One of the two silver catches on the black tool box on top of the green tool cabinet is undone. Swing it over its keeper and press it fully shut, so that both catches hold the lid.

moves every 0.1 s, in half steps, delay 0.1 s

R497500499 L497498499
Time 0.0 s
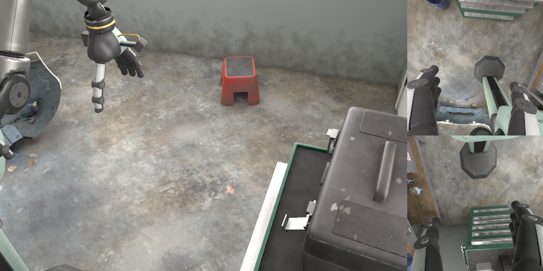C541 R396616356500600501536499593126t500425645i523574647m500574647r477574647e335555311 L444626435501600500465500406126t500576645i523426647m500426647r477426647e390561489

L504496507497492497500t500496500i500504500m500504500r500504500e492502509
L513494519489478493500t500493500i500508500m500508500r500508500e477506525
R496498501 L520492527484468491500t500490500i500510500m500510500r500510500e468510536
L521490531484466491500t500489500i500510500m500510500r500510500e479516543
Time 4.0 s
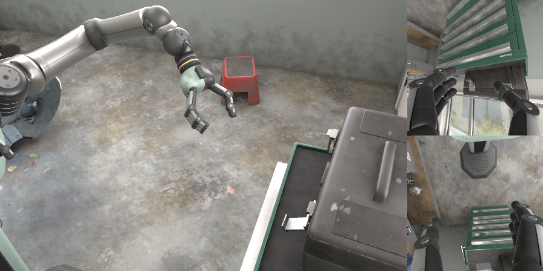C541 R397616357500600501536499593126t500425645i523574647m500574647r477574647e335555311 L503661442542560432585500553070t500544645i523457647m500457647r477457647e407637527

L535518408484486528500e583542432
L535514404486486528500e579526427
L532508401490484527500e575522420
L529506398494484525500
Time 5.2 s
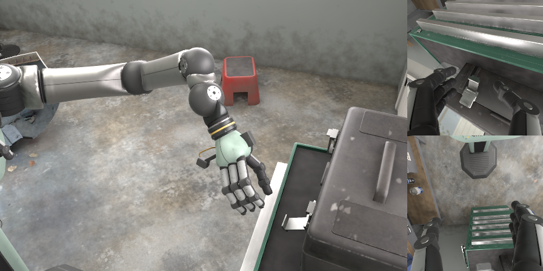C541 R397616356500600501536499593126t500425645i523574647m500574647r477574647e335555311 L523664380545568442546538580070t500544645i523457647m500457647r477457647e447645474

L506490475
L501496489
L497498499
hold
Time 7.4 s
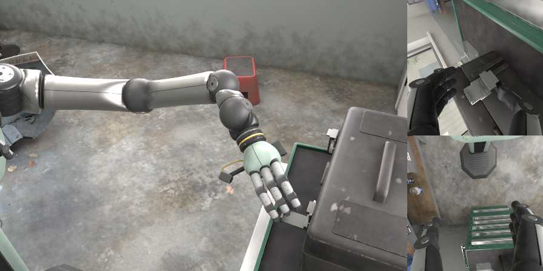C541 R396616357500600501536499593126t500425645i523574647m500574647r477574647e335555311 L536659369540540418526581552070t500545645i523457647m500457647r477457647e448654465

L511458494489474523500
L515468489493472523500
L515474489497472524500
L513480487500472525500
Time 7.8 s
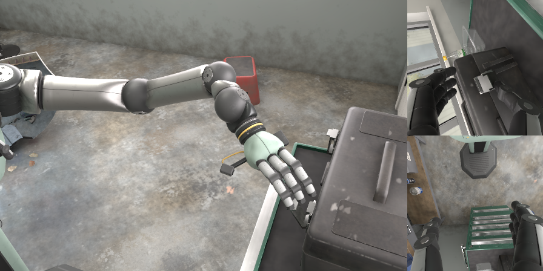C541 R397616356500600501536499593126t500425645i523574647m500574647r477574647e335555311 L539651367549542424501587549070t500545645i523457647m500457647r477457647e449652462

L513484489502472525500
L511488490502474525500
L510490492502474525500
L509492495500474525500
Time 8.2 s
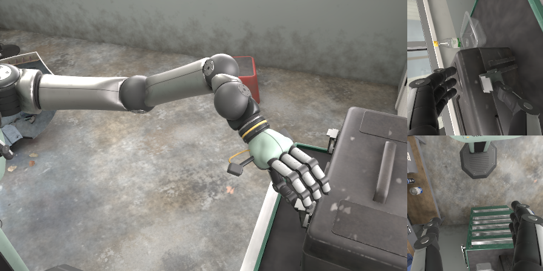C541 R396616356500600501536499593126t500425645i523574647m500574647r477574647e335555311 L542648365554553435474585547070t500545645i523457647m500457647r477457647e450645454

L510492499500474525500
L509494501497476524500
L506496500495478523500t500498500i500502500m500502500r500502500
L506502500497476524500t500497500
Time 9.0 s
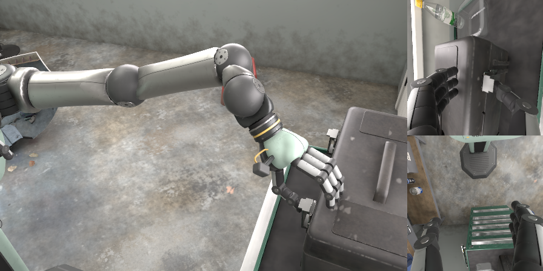C541 R396616356500600501536499593126t500425645i523574647m500574647r477574647e335555311 L546648366553570452436570530064t500541645i523460647m500460647r477460647e449626437

Lt500501500
hold
hold
L494500500i500503500m500503500r500503500
Li500507500m500507500r500507500
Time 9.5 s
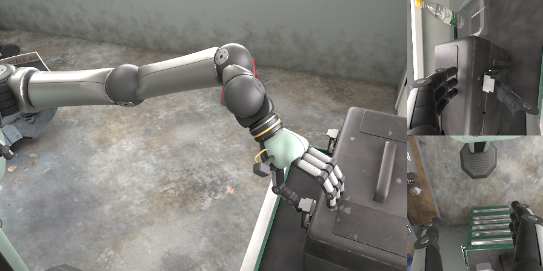C541 R396616356500600501536499593126t500425645i523574647m500574647r477574647e335555311 L546648366554569452436570530066t500543645i523460647m500460647r477460647e449626436

Li500510500m500510500r500510500
Li500511500m500511500r500499500
Lt500494499i500501499m500501499r500502499
hold
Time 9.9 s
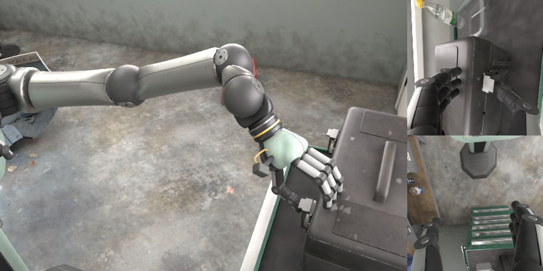C541 R396616356500600501536499593126t500425645i523574647m500574647r477574647e335555311 L546648366554569452436571530058t500543645i523469647m500467647r477462647e449627437

Lt500492499i500499499m500501499r500505499
L496496501t500494500m500504500
Li500501500r500506500
L496494501
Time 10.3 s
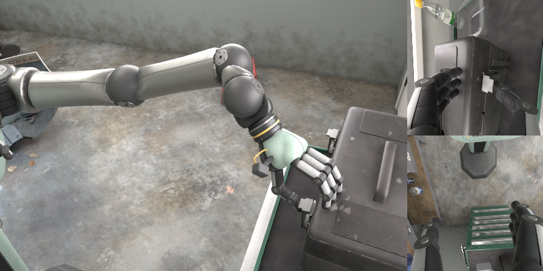C541 R396616356500600501536499593126t500425645i523574647m500574647r477574647e335555311 L546649366554569452436571531055t500539644i523468646m500467646r477462646e449627437

hold
Lt500494499i500501500
L496494501t500493499
Lt500492499i500502500m500503499
Lt500491499r500505499
Lt500490499i500502500
Lt500489499i500502500
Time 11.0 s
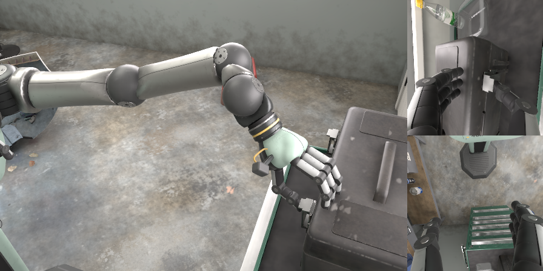C541 R396616356500600501536499593126t500425645i523574647m500574647r477574647e335555311 L546648366554569452436571531052t500539645i523471646m500470646r477465646e449626437

Lt500488498m500503500r500505500
Lt500487498i500502500r500506500
Lt500487498m500504500
Lt500486497i500502499m500504499r500507499
Lt500485497m500505499
Lt500484497i500502500r500508499
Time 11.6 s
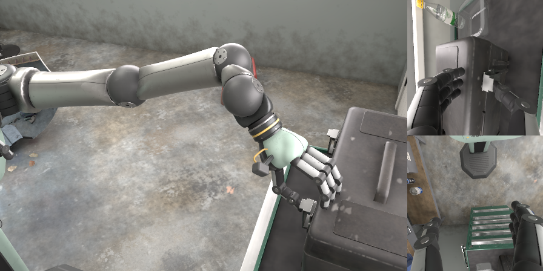C541 R396616356500600501536499593126t500425645i523574647m500574647r477574647e335555311 L546648366554569452437571530051t500538645i523473645m500470646r477465647e449627437

Lt500484497m500506499
Lt500483497i500502500r500509499
Lt500482496r500509498
Lt500481496i500502499m500507499r500510498
Li500503499m500508498
Lt500480495r500511498
Lt500479495i500503499m500509498
Li500504499r500512498
Lt500478494m500509498
hold
Lt500476494i500505499m500510498r500513498
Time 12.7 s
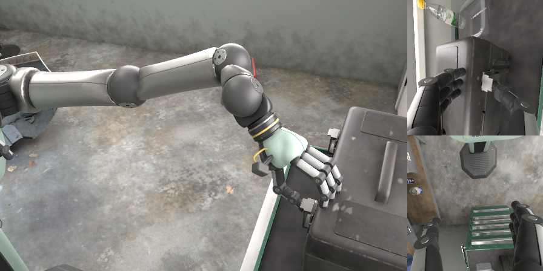C541 R396616356500600501536499593126t500425645i523574647m500574647r477574647e335555311 L546648366555568452437572530049t500536645i523475645m500470646r477466646e449628438

hold
Lt500475493i500506499m500511498r500514498
hold
Lt500474492i500507498m500513497r500515497
hold
Lt500473491i500509498r500516497
hold
Lt500471491m500514497r500517497
L494498502
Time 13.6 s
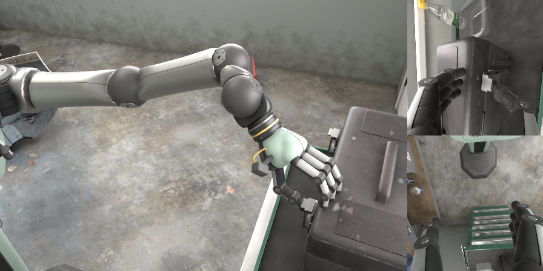C541 R396616356500600501536499593126t500425645i523574647m500574647r477574647e335555311 L546648366555568451438572530048t500535645i523475645m500470646r477466646e450628438

L496498501503500508500t500468488i500514496m500519495r500522495
L496496501504500511500
L496498501506498513500
L494500502506498513500
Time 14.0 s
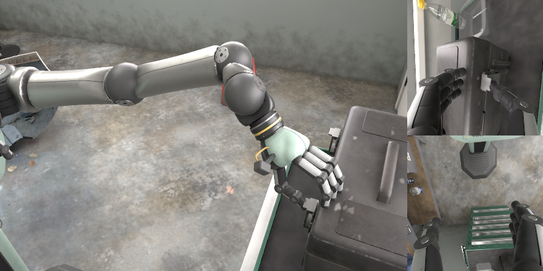C541 R396616356500600501536499593126t500425645i523574647m500574647r477574647e335555311 L547647365554569452436571530046t500534644i523475645m500471646r477466646e449625436

L496500506e474430454
L492506507504500513500e473432456
L485510507
L478512503506500513500
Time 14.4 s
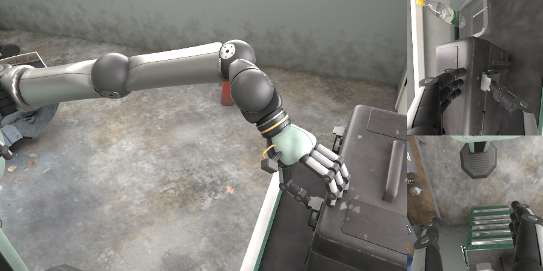C541 R396616356500600501536499593126t500425645i523574647m500574647r477574647e335555311 L549646365551572453434568531046t500534645i523475645m500470646r477466646e445614429

hold
hold
hold
L480508509t500474492i500510498m500514497r500517497
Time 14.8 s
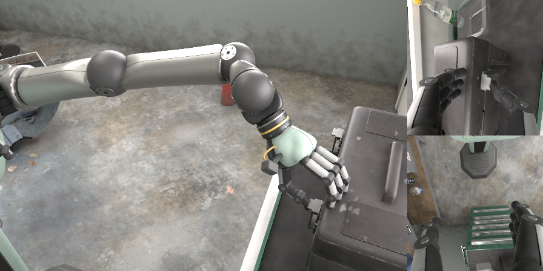C541 R396616356500600501536499593126t500425645i523574647m500574647r477574647e335555311 L548647365551572454433567532047t500535645i523476645m500470646r477466646e444611427

L480510509t500491498i500503499m500505499r500506499e504508507
L480512509t500500499i500499500m500499500r500499500e508516510
L480508511t500500499e508516510
L479504513500500506500t500501500i500499500m500499500e509518514
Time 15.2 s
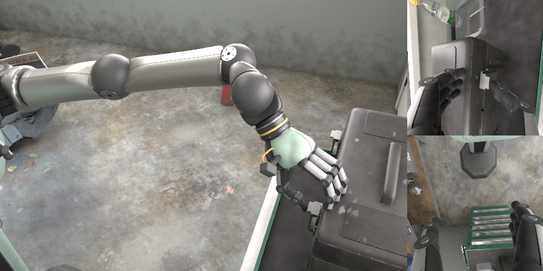C541 R396616356500600501537499593126t500425645i523574647m500574647r477574647e335555311 L547648365550574454432566533050t500536644i523474645m500469646r477464646e445614428

L470504516t500502501r500501500e513528525
L453498522t500504501i500498500m500499500r500499500e521544544
L439490527t500507500i500491500m500493500r500495500
L444484527501500502500t500509500i500484501m500489500r500491500
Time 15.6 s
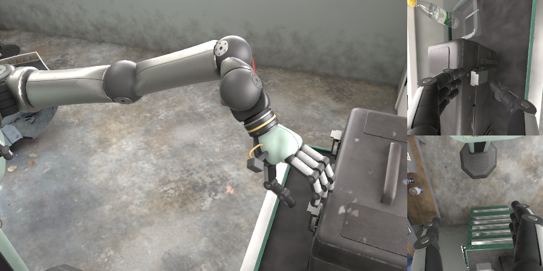C541 R396616356500600501536499593126t500425645i523574647m500574647r477574647e335555311 L541648368549574454431565532054t500538645i523472645m500467646r477461646e448623435

L451478523t500511500i500483501m500487500r500489500e505510534
L456476519t500512500i500484501m500488500r500489500e502480550
L455480517t500511500i500488500m500490500r500491500e501470559
L458484518t500507500i500492500r500495500e499470553
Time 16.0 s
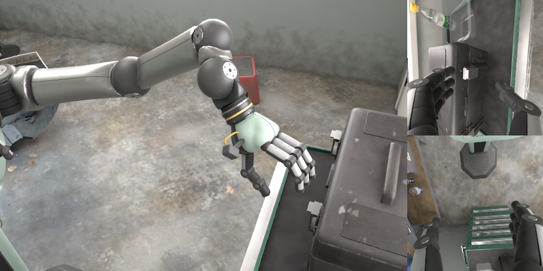C541 R396616356500600501536499593126t500425645i523574647m500574647r477574647e335555311 L531643372549574455431565532080t500550645i523453647m500452646r477449647e450626446

L463486515501502502500r500499500e497476537
L479492507t500501500m500498500e498488513
L492496501e500494500
hold
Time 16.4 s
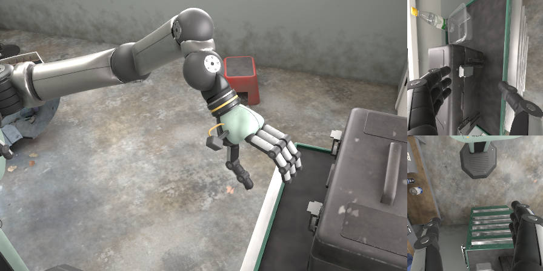C541 R396616357500600501536499593126t500425645i523574647m500574647r477574647e335555311 L526641375548575454431565532089t500554645i523447647m500448646r477446647e450622455

hold
hold
L496498501
hold
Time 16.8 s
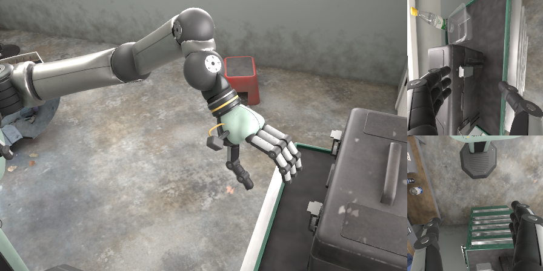C541 R396616356500600501536499593126t500425645i523574647m500574647r477574647e335555311 L526641375548575454431564532089t500554645i523447647m500447647r477446647e450622455

hold
hold
hold
hold
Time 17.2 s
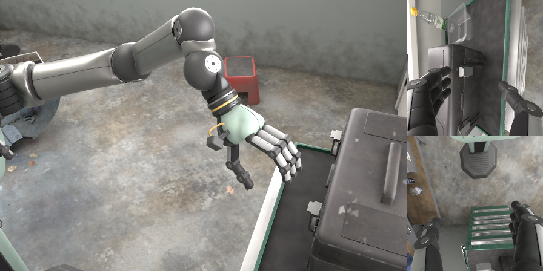C541 R396616356500600501536499593126t500425645i523574647m500574647r477574647e335555311 L526641375548575454431564532089t500554645i523447647m500447647r477446647e450622455

hold
hold
hold
hold
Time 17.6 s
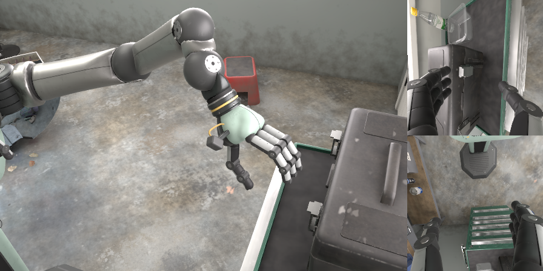C541 R396616356500600501536499593126t500425645i523574647m500574647r477574647e335555311 L526641375548575454431564532089t500554645i523447647m500447647r477446647e450622455

done
